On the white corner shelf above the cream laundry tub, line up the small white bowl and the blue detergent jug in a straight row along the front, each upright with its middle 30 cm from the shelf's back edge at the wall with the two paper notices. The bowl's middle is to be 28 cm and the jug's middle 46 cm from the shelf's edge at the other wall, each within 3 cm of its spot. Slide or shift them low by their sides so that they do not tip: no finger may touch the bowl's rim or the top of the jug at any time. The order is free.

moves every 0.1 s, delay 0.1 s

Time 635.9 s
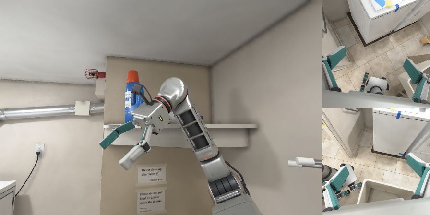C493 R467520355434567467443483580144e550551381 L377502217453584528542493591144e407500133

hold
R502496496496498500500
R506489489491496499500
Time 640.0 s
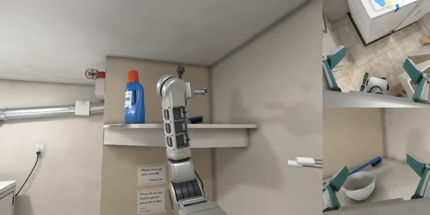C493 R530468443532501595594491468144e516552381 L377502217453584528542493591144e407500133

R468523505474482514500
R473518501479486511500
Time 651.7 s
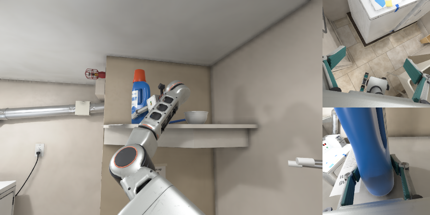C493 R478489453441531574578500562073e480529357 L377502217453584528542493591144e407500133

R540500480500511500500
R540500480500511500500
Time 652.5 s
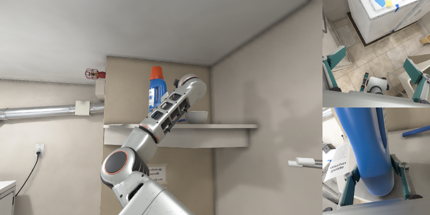C493 R499489442458531585590500544073e477530355 L377502217453584528542493591144e407500133

hold
hold
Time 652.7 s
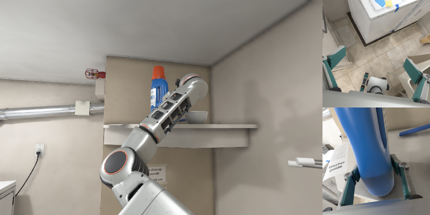C493 R500489441458531586590500544073e477530355 L377502217453584528542493591144e407500133

hold
R502500500500500500536
hold
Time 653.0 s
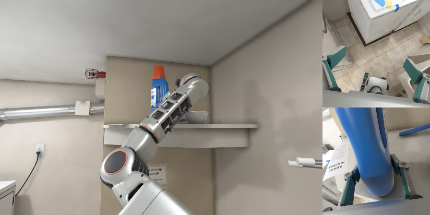C493 R500489441458531586590500544073e477530355 L377502217453584528542493591144e407500133

hold
hold
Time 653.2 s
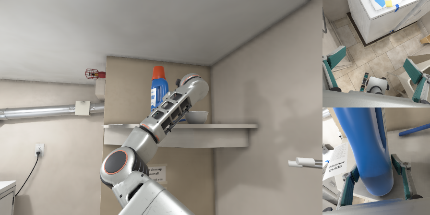C493 R500489441458531586590500544102e477530355 L377502217453584528542493591144e407500133

R499500500
hold
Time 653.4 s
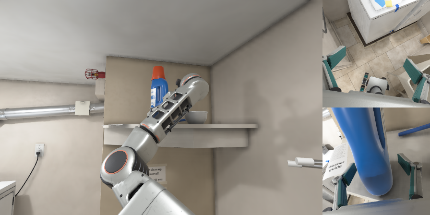C493 R500489441458531586590500544110e477530355 L377502217453584528542493591144e407500133

R501500498
R505497491
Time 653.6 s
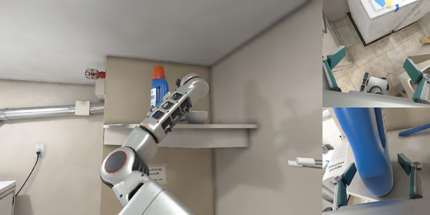C493 R500489441458531586590500544110e477530355 L377502217453584528542493591144e407500133

R509494481
R515490468
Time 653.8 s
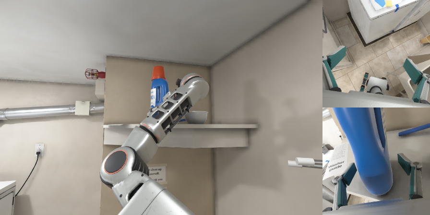C493 R501489440458531586590500544110e477529354 L377502217453584528542493591144e407500133

R520487457
R525484449
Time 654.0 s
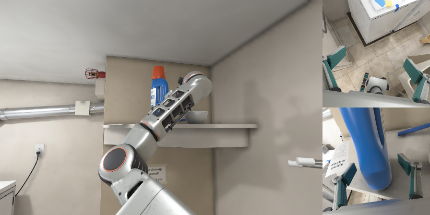C493 R503487435458530586590500544110e476525351 L377502217453584528542493591144e407500133

R528482444
R528481445
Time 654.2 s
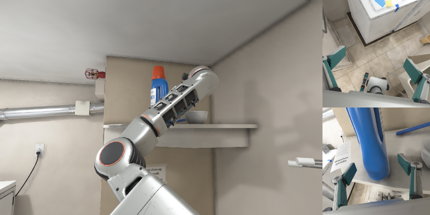C493 R507485427458530586590500544110e475519345 L377502217453584528542493591144e407500133

R526482448
R521485457
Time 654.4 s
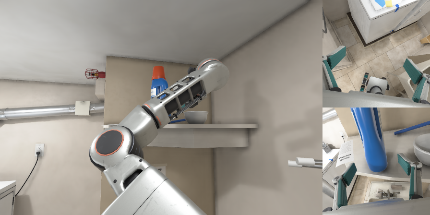C493 R511482418458530586590500544109e476512338 L377502217453584528542493591144e407500133

R516489468
R509493481
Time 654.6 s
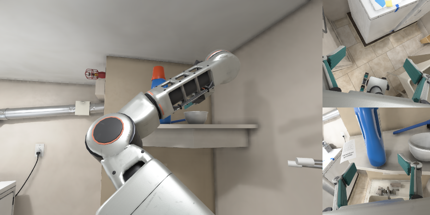C493 R515479411458530586590500544109e476507333 L377502217453584528542493591144e407500133

hold
hold
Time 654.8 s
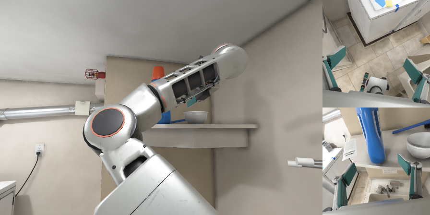C493 R516478408458530586590500544109e477505331 L377502217453584528542493591144e407500133

hold
hold
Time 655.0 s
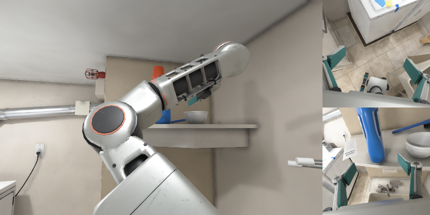C493 R516478408458531586590500544109e477505330 L377502217453584528542493591144e407500133

hold
hold
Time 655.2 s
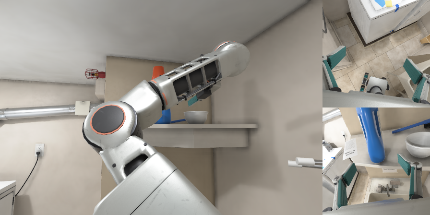C493 R516478408458531586590500544110e477505330 L377502217453584528542493591144e407500133

R500500500
hold
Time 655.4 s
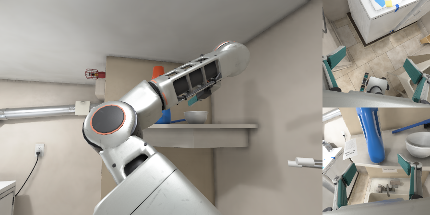C493 R516478408458531586590500544109e477505330 L377502217453584528542493591144e407500133

hold
hold
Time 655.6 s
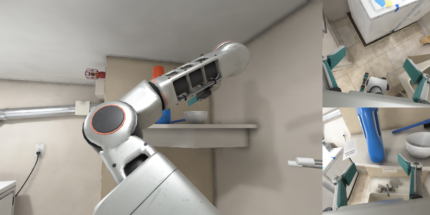C493 R516478408458531586590500544109e477505330 L377502217453584528542493591144e407500133

hold
hold
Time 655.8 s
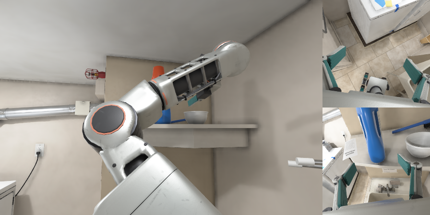C493 R516478408458531586590500544110e477505330 L377502217453584528542493591144e407500133

done
